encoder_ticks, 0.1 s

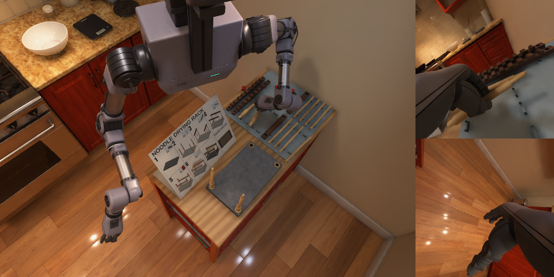R joints -17 23 97 -5 -69 0, 299 -495 46, -40 -46 -79, 91 -8 -41, 96, tips 15 -12 123, 26 105 124, 5 106 125, -16 106 122, -40 102 103. L joints -52 47 120 67 -92 -128, -8 378 71, -18 -3 -98, 80 57 -16, 10, tips 15 -34 124, 21 -59 126, 5 -59 125, -12 -41 58, -27 -38 53. Torso joints 692. Base. Camera 688 -205 1204, -47 19 -86, 36 93 0
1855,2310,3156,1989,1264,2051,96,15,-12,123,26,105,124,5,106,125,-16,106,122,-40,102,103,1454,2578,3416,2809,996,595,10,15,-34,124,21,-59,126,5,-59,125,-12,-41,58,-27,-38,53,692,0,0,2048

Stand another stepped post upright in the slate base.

1855,2310,3156,1989,1264,2051,96,15,-12,123,26,105,124,5,106,125,-16,106,122,-40,102,103,1490,2617,3406,2904,1007,704,0,18,-60,113,20,-43,120,5,-48,119,-12,-42,56,-27,-39,51,692,0,0,2048
